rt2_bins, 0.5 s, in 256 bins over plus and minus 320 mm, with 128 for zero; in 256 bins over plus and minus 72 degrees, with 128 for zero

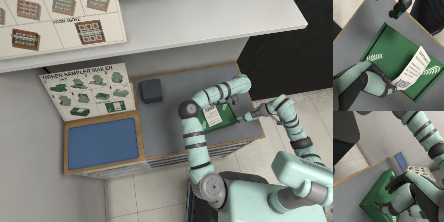R 454 42 138, 17 11 -98, -40 92 3, 34, tips 12 16 104, 17 63 105, 3 63 105. L 526 196 123, -25 80 -55, -22 50 83, 0, tips 13 -32 105, 15 -40 105, 5 -37 56. Base. Camera 74 389 1060, 38 5 -93, 13 -99 0

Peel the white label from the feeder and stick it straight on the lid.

0 115 155 126 144 103 126 149 128 128 128 128 128 128 128 128 128 128 127 122 129 127 130 254 128 128 128 128 128 128 128 128 128 128 128 128
